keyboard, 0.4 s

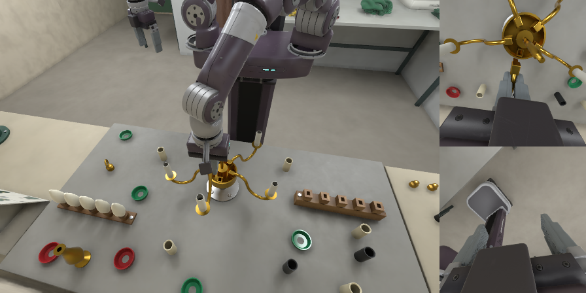R -288 345 834, 1 100 0, -77 1 63, 94. L -33 463 317, 2 100 2, 98 -1 -19, 9. Base. Camera 670, -2 76 65, 100 3 0

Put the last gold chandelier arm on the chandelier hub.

L> a3 f27 e1 x9
